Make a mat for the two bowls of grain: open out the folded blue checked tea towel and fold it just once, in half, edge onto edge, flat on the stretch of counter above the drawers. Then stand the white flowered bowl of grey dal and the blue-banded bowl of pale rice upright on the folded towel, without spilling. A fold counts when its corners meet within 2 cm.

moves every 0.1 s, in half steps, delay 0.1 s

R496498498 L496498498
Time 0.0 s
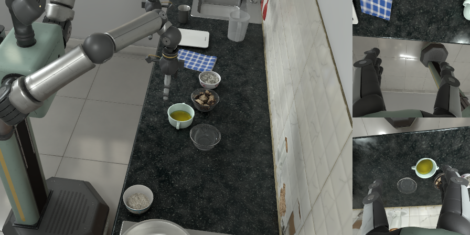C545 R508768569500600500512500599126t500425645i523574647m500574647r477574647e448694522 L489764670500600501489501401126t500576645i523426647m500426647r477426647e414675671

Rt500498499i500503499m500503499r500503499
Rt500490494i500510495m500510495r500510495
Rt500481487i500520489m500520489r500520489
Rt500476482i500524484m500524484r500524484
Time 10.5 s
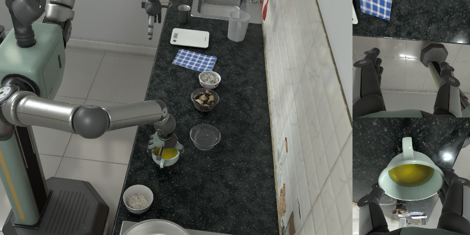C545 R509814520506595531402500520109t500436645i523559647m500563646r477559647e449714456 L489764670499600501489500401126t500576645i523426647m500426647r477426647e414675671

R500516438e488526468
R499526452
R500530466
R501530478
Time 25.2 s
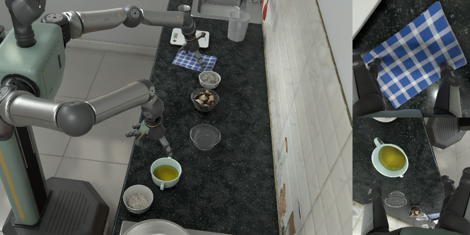C545 R496795512504598517415494552126t500424645i523602629m500574647r477603629e441703450 L546834708523596515554500416126t500576645i523398629m500425646r477398629e464745661

R497498501500502500500t500502500m500498500 L490502497
R492496498499510502500t500503501m500496502 L471504495497498501500
R486492497497516501500t500508503i500496503m500487504r500497502 L448504490496496503500m500502501
R483488498497520501500t500502500i500501500m500498500r500500499 L432502483496494503500
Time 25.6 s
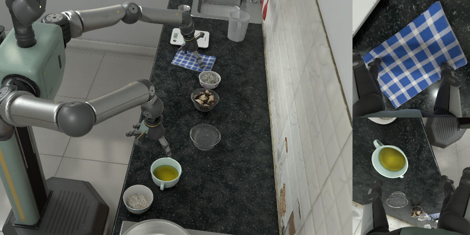C545 R495795512504599516417494556126t500426645i523602629m500572647r477602629e441703450 L543834708522596515555501416126t500576645i523398629m500425646r477398629e462743665

R483488498496520503500t500503499i500501499m500499498r500501499 L426502477496492503500
R484488496498520504500m500502497 L430502466496490503500
R484490496499520502500t500502499m500499499 L439502453495488504500
R485490494497522501500t500503499m500496499 L448502442495488504500m500503501
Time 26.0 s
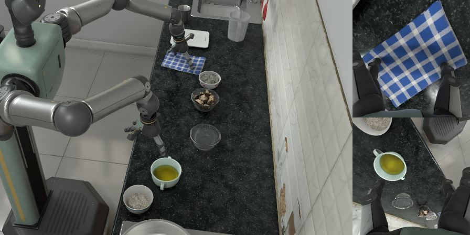C545 R492792512504599514427494568119t500430645i523602629m500567647r477603629e439703449 L529834702520597515560501420126t500576645i523398629m500425646r477398629e448736680

R487490495496522503500t500504500m500495500 L455502432495488504500
R484490496498520504500t500504500m500495500 L462502429494488503500
R484490496498518504500t500503500m500495500 L469502428494490503500m500503501
R484490496497520501500t500503500m500495500 L474502422495492504500t500499500
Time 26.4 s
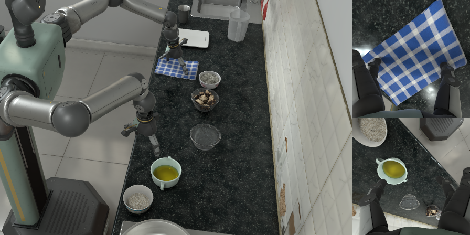C545 R489791511505599511439494579110t500435645i523602629m500562647r477603629e438702448 L521834688516598515567500425126t500576645i523398629m500425646r477398629e441735685

R484490496497522501500t500504500m500495500e496490503 L480502420495494504500
R485490494498520504500m500495500 L483502420495494504500m500504502
R484490496498520504500t500504500m500495500 L484502421495496504500
R484490496496520503500t500507499m500495500 L485502419494496503500
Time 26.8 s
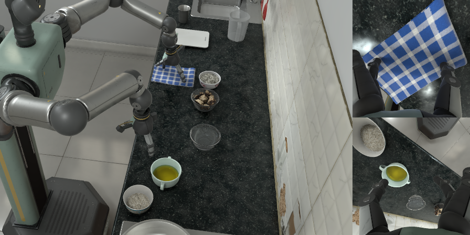C545 R486788510504600509452494587100t500438645i523602629m500556647r477603629e437700448 L517834672513598513570501429126t500575645i523398629m500425646r477398629e443734684

R484488496496520503500t500504499m500495500 L485502419m500505502
R484488496497520501500t500506500m500496500e493484505 L485502419496496503500t500500501m500506502
R484490496497520501500t500503500m500495500e490474510 L487502420495496504500
R484490496498520504500t500506500m500496500e492480510 L486502417m500506502
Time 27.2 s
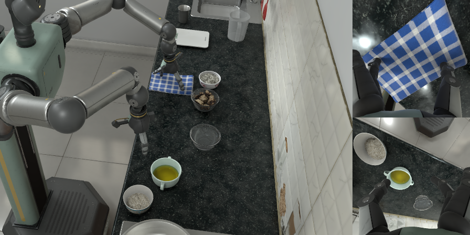C545 R483786509504600506466496594089t500444645i523602629m500551646r477603629e436698448 L514834655510599511572501430126t500576645i523398629m500425646r477398629e447734681

R486490497498520504500t500504500m500495500 L487502420496500503500
R485490494498520504500t500507500m500496500 L487502420495500504500e531496469
R485490494496520503500t500504500m500495500 L488504418494498503500t500499500
R484490496497522501500t500507500m500495500e494484506 L489502416
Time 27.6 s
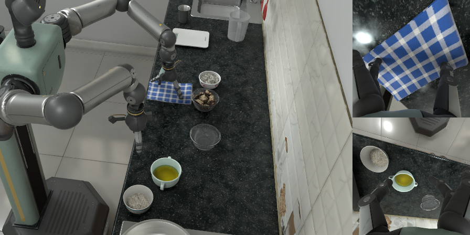C545 R480785509502600504481497598078t500449645i523602629m500546646r477603629e434695449 L512834639508599509572500431126t500576645i523398629m500427647r477398629e453734675

R483490498497522501500t500504500m500495500e491472509 L488502418496500503500m500504502
R484490496498520504500t500506500m500495500e493480508 L487504420495500504500
R484490496498520504500t500508500m500495500 L487504420495500504500
R486490497496520503500t500501500m500498500 L490502419496500503500t500499500
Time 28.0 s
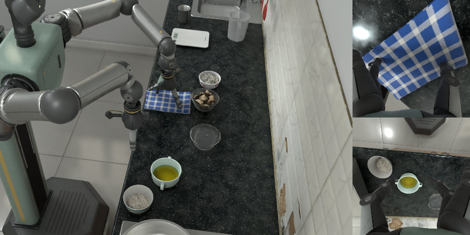C545 R477782508501600502497499600067t500455645i523602629m500540646r477603629e432691450 L510834621505600507573501432126t500576645i523398629m500426647r477398629e460734667

R486490497497518501500t500505500i500498502m500489499r500497502 L488502418496500503500
R490492497499512502500t500501500i500501500m500499500r500500501 L488504418494500503500
Rt500505500m500499500 L487502420e527496451
Rt500505500i500499500m500496500 L487502420496500503500e529486443
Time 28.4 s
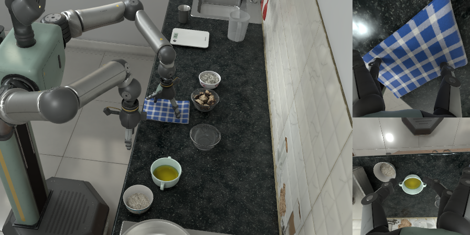C545 R474781507500600500508500600058t500458645i523603629m500534646r477601630e431690450 L508834605503600504573500432126t500575645i523398629m500425647r477398629e466735658

Rt500512499i500496503m500483497r500497503 L488502418496500503500e527494442
Rt500502500i500501499m500501500r500501500 L488502418495500504500
R497500501i500502498 L488502423
Ri500503498 L489504432495498502500m500504501
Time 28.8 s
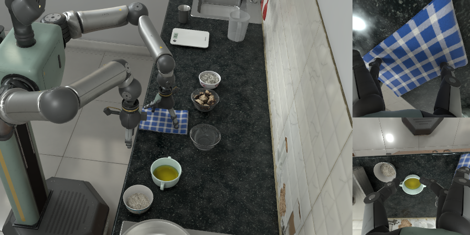C545 R475781507500600500508500600045t500465645i523598633m500528646r477602630e432690450 L506834588501600502573501432126t500575645i523398629m500426647r477398629e471733646

Ri500504496 L491502445
L495502468497500501500
Rr500502498
hold
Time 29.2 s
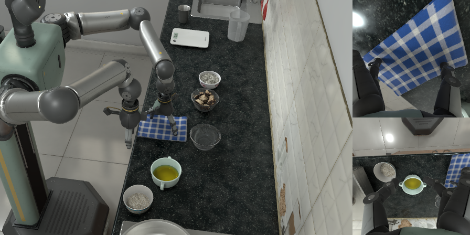C545 R474781507500600500508500600054t500463645i523601630m500535646r477601631e432690450 L505834578500600501574501432126t500575645i523398629m500426647r477398629e474734638

Ri500501499
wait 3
R499500502
Lt500500501
hold
Lm500503501
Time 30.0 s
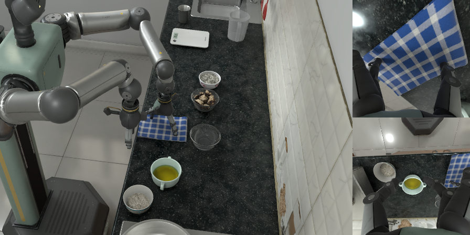C545 R475781507500600500508500600054t500463645i523602629m500535646r477601631e432690450 L505834578500600500574500432126t500576645i523398629m500426647r477398629e474734638

R497498501
L496494498e501490498
L496476498500496500500t500499500e499470497
L494466499500488500500t500498500e498466495
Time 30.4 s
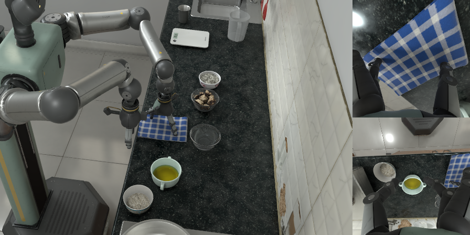C545 R475781508500600500508500600054t500463645i523602629m500535646r477601631e432690450 L505834578500600500574500432126t500576645i523398629m500427647r477398629e474733638

R497498501 L490466497500478500500t500491503i500501501m500514504r500501501e497472501
L485476494500470500500t500479505i500504503m500533505r500504503e499482497
L485484494500466500500t500499499i500500499m500499498r500500499e500492496
L485488494500464500500t500502497m500490496e500494496
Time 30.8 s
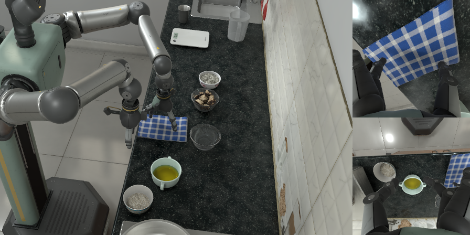C545 R475781508500600500508500600054t500463645i523602629m500535646r477601631e432690450 L504827577500600500583500444109t500568648i523399631m500442651r477399631e473727638

L487488495500462500500t500502499i500499499m500496498r500499499e499488497
L485490494500464500500t500484503i500502502m500527501r500502502e500488491
L483490493500464500500t500501498i500499500m500498498r500499500e500494496
L484490496499464502500t500501497m500491497
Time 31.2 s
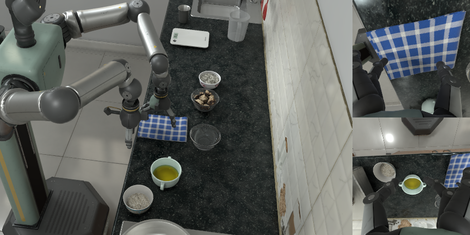C545 R475781508500600500508500600054t500463645i523602629m500535646r477601631e432690450 L501825576500600500595500469102t500565648i523399630m500445650r477399630e473725638

L484490496499464502500
L485492494500464500500t500500498m500495498e501494494
L485492494500464500500t500494501m500508501e500486491
L485490494500464500500t500496500m500501500e500490491
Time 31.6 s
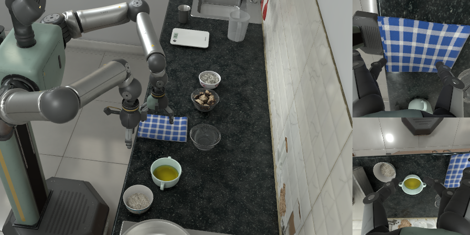C545 R475781508500600500508500600054t500463645i523602629m500535646r477601631e432690450 L498824575500600500600500497110t500565645i523397629m500437647r477397629e473724638

L485490494500464500500t500496500m500502500e500496496
L485492494500464500500t500487501i500502501m500516501r500502501e500492491
L484494496500464500500t500502499i500500499m500499499r500500499e500484488
L485494494500462500500t500500499i500499499m500500499r500499499e499488493
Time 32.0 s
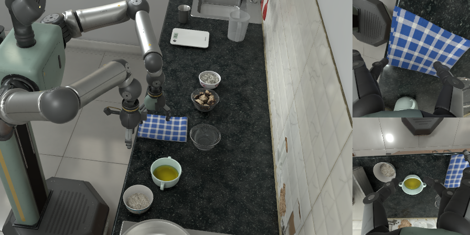C545 R475781508500600500508500600054t500463645i523602629m500535646r477601631e432690450 L495822573500600500597500524097t500559646i523398630m500444648r477398630e473722638

L485494494499462502500t500501499i500499499m500502499r500499499
L485494494499464502500t500485501i500502502m500525499r500502502
L484494496500464500500t500499500i500499500m500501500r500499500
L484496496500464500500t500498500m500497500e501498494
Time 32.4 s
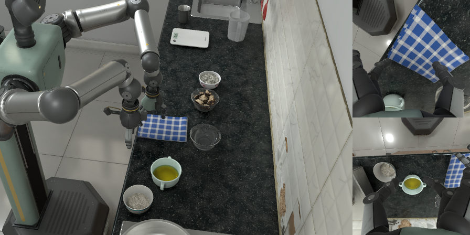C545 R475781508500600500508500600054t500463645i523602629m500535646r477601631e432691450 L492821572500600500587500550086t500556645i523398630m500452647r477398630e472721637

L485496494500464500500t500500499m500492499e501488487
L485496494500464500500t500497499e500486488
L483496493500464500500
L485496494500464500500t500497500m500502500
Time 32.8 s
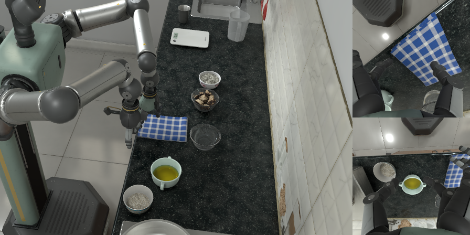C545 R475781508500600500508500600054t500463645i523602629m500535646r477601631e432690450 L489820571500600500570500572084t500552645i523397629m500451647r477397629e472719636

L487498495500464500500t500497500i500501501m500505500r500501501
L485498494499464502500t500484499i500504504m500524498r500504504
L482498495499462502500t500498500i500501500m500503500r500501500
L484498496500464500500t500499500i500500499m500500501r500500499e501498494
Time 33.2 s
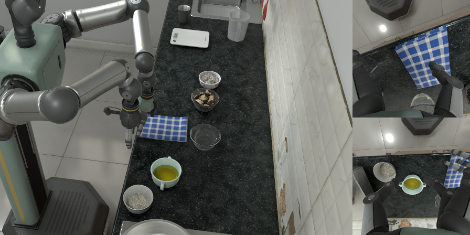C545 R475781508500600500508500600054t500463645i523602629m500535646r477601631e432690450 L487820569500600500550500586078t500549645i523397629m500454646r477397629e473720636

L485498494500464500500t500502500i500498498m500493501r500498498e500484488
L485498494500464500500t500499500m500499500e500484488
L485498494500462500500t500499500m500503500
L489496496500472500500t500488499i500503503m500519497r500503503
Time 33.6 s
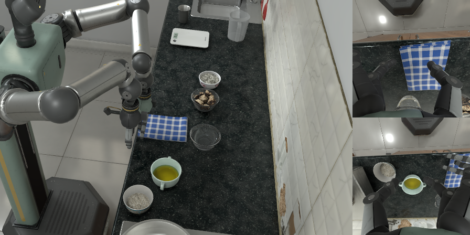C545 R475781508500600500508500600054t500463645i523602629m500535646r477601631e432690450 L483820568500600500521500598069t500545645i523397629m500458647r477397629e473718634

Lt500499500i500500501m500501500r500500501
L497500501500498500500t500499500
L497500501
hold
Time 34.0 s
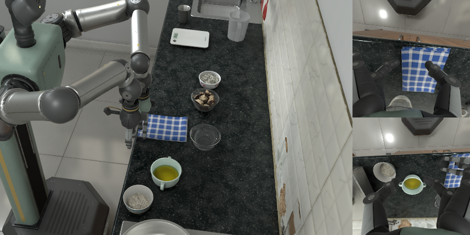C545 R475781508500600500508500600054t500463645i523602629m500535646r477601631e432690450 L482820567500600500508500600059t500541645i523397629m500464646r477397629e473718634

L501508498500500500500i500499499r500499499
L507526495500498500500
L511542492500496500500
L511548492500496500500i500498498r500498498
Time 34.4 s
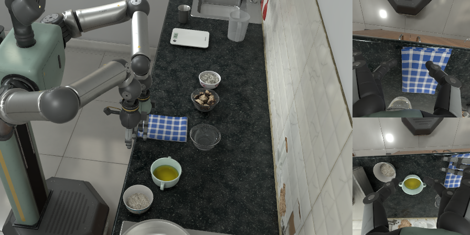C545 R475781508500600500508500600054t500463645i523602629m500535646r477601631e432690450 L483822567500600500508500600063t500541645i523399630m500461647r477399630e473720633

L507542495500496500500
L502532496
L498520499
hold
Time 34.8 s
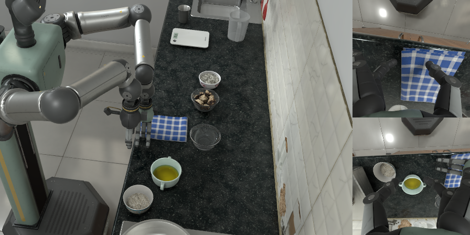C545 R475781508500600500508500600054t500463645i523602629m500535646r477601631e432690450 L485831565500600500505500600063t500542645i523399631m500461647r477399631e475727630

hold
hold
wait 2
L500498504
hold
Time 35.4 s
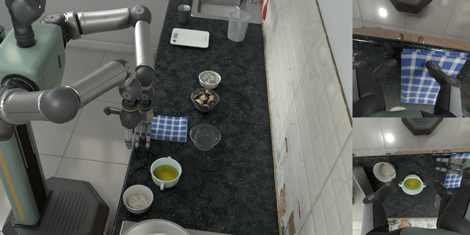C545 R475781508500600500508500600054t500463645i523602629m500535646r477601631e432690450 L485833565500600500505500600063t500542645i523399631m500461647r477399631e475727630

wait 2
Lt500497500i500498498m500503500r500498498
Lt500495500m500505500
hold
Lt500495500i500498498m500505500r500498498
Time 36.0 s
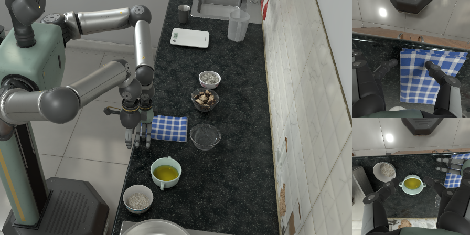C545 R475781508500600500508500600054t500463645i523602629m500535646r477601631e432690450 L485833566500600500505500600060t500540645i523399631m500463647r477399631e475727630

Lt500495500m500505500
Lt500495500m500505500
Lt500495500m500505500
Lt500495500m500505500
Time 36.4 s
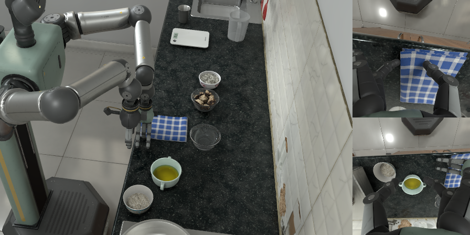C545 R475781508500600500508500600054t500463645i523602629m500535646r477601631e432690450 L485833566500600500505500600049t500535645i523400631m500468647r477400631e475727630

Lt500495500m500505500
Lt500495500m500505500
Lt500495500m500505500
Lt500495500m500505500
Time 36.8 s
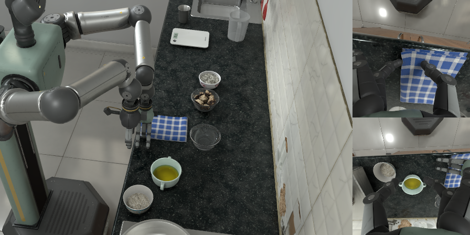C545 R475781508500600500508500600054t500463645i523602629m500535646r477601631e432690450 L485833566500600500505500600038t500530645i523400631m500474647r477400632e475727630

Lt500495500m500505500
Lt500495500m500505500
Lt500495500m500505500
Lt500495500m500505500
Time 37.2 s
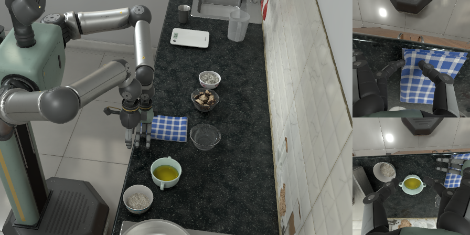C545 R475781508500600500508500600054t500463645i523602629m500535646r477601631e432690450 L485833566500600500505500600027t500524645i523400631m500479647r477400632e475727630

Lt500495500m500506500
Lt500495500m500506500
Lt500495500m500506500
L499500502t500495500m500506500
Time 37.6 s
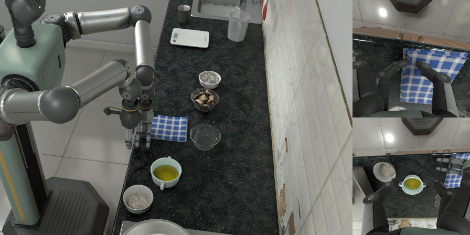C545 R475781508500600500508500600054t500463645i523602629m500535646r477601631e432690450 L485833566500600500505500600016t500519645i523400631m500485647r477400632e475727630

Lt500495500m500506500
Lt500495500m500506500
Lt500495500m500506500
Lt500495500m500506500
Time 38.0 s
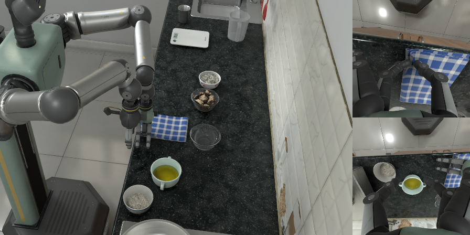C545 R475781508500600500508500600054t500463645i523602629m500535646r477601631e432690450 L485833566500600500505500600004t500513645i523400631m500492647r477400632e475727630

Lt500495500m500507499
Lt500494500
Lt500495499m500504498
Lt500494497i500498498m500510495r500498498
Lt500491496i500501500m500516493r500501500
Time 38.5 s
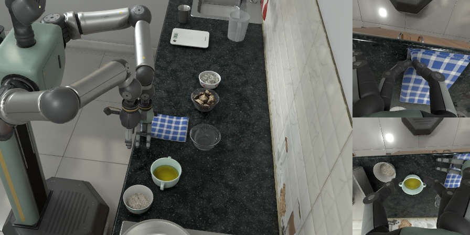C545 R475781508500600500508500600054t500463645i523602629m500535646r477601631e432690450 L485833566500600500505500600000t500511647i523400631m500493649r477400632e475727630

Lt500488495i500504504m500520491r500504503
Lt500488495i500506505r500506505
Li500506504r500505504
Li500505504r500503502
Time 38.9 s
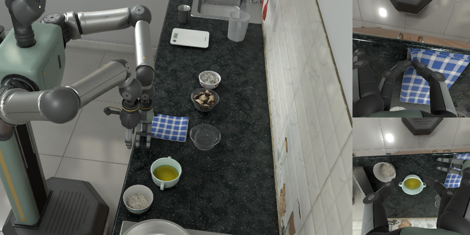C545 R475781508500600500508500600054t500463645i523602629m500535646r477601631e432690450 L485833566500600500505500600000t500511646i523405636m500494649r477407637e475727630

Li500505503r500503502
Li500505503
L497492501r500503502
L497478501i500505503e497482496
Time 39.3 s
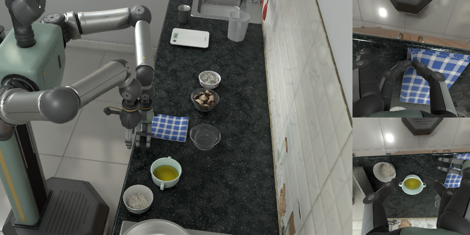C545 R475781508500600500508500600054t500463645i523602629m500535646r477601631e432690450 L485833566500600500505500600000t500511646i523412640m500494649r477410639e475727630

L497466501i500505503
L498464499
L499472502
L499484502
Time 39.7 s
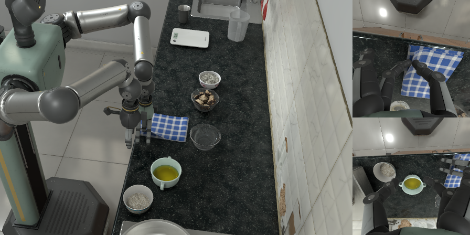C545 R475781508500600500508500600054t500463645i523602629m500535646r477601631e432690450 L485826566500600500505500600000t500511646i523417643m500494649r477413641e474723631

hold
Li500501500
hold
R498504508 L503492504500504500500i500501500
R501512523 L512476511500512500500i500503501
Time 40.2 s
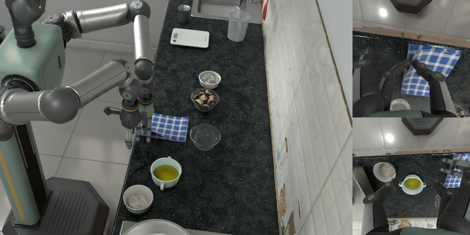C545 R475781508500600500508500600054t500463645i523602629m500535646r477601631e432690450 L485825566500600500505500600000t500511646i523418644m500494649r477413641e474722631

R506520535500498500500 L524460522500520500500
R508526543 L534448530500528500500i500503501
R509528546501498498500 L537444532500532500500
R507526545501498498500e532508538 L539448533500532500500
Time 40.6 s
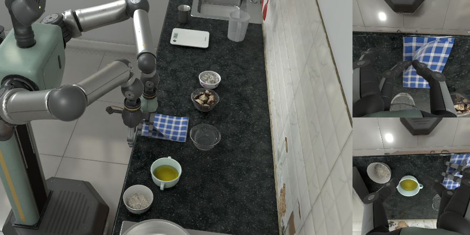C545 R476785514499600500507500600054t500463645i523602629m500535646r477601631e437692455 L490818570500600500519500598000t500511646i523421645m500494649r477413641e472717635

R507526545 L539456533500532500500
R507526545500498500500 L541464534499534497500
R507528545 L541474534501534498500
R507530545 L543480535501534498500
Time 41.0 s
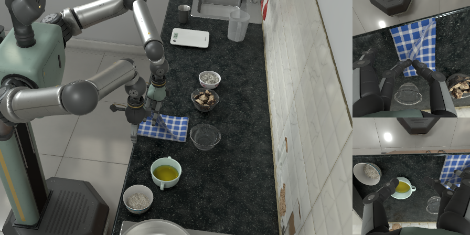C545 R478792524500600500506500600054t500463645i523602629m500535646r477601631e444694463 L499808577500600500543500590000t500511646i523422645m500494649r477413641e469711639

R506534547501498498500 L543486535500536500500e494484499
R505538549 L543490535500536500500
R504540550 L541492534501534498500
R503544552e527526554 L543492535501536498500
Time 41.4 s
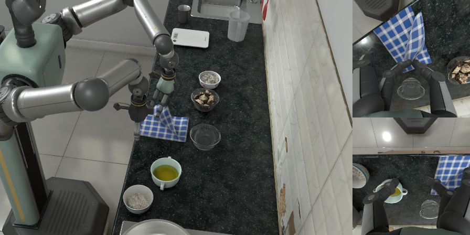C545 R481799534500600500505500600054t500463645i523602629m500535646r477601631e450699473 L509805584500600500565500576000t500511646i523422645m500494649r477413641e468707641

R503544552 L541494534501534498500
R503544552 L535494531500530500500
R502542554 L527494522500522500500
R503544552 L511496508501512498500
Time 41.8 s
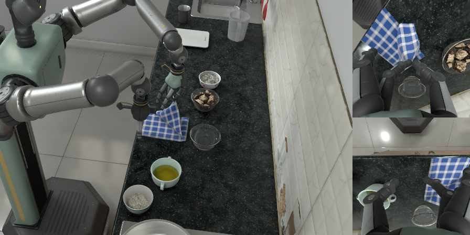C545 R482809546500600500505500600054t500463645i523602629m500535646r477601631e456705484 L518804592500600500582500557000t500511646i523422645m500494649r477413641e467706640

R502540547
R500534541
R500524530
R499512513
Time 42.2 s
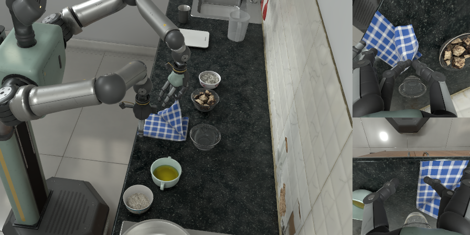C545 R483818557500600500505500600054t500463645i523602629m500535646r477601631e459712495 L520804593500600500585500553000t500511646i523422645m500494649r477413641e467706640

hold
hold
hold
hold
